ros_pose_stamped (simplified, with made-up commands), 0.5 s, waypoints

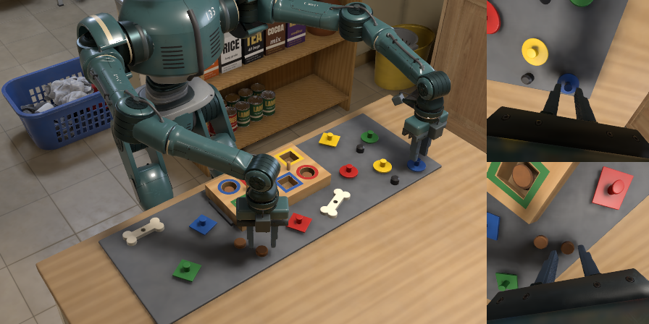R 610 -131 47, 0 1 -100, 57 82 0, 39. L 610 374 58, 0 0 -100, 0 100 0, 27. Base. Camera 1353 -683 1073, -63 43 -65, 57 82 -2
right_pose: {position: {x: 0.6098, y: -0.1314, z: 0.0468}, orientation: {x: -0.297, y: -0.955, z: -0.002, w: 0.003}}
right_gripper: {position: 0.0391}
left_pose: {position: {x: 0.6099, y: 0.3741, z: 0.0584}, orientation: {x: -0.001, y: 1.000, z: -0.001, w: 0.001}}
left_gripper: {position: 0.0265}
base: {forward: 0.0000, left: 0.0000, turn_left: 0.000}

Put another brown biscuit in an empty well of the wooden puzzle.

right_pose: {position: {x: 0.6099, y: -0.1321, z: 0.0267}, orientation: {x: -0.297, y: -0.955, z: -0.002, w: 0.002}}
base: {forward: 0.0000, left: -0.0002, turn_left: 0.000}
